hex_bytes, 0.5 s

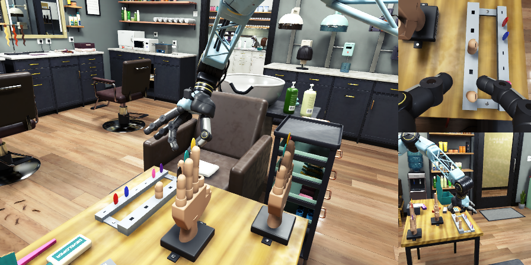R -31 338 735, -28 82 -50, -87 0 49, 32, tips 0 -29 176, 30 125 157, 0 27 178, -30 124 157. Base. Camera 493, 2 37 93, 100 -5 0

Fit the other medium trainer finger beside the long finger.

56E8BBA2181D80D7FEC99800800800800800800800800800800800800800800800
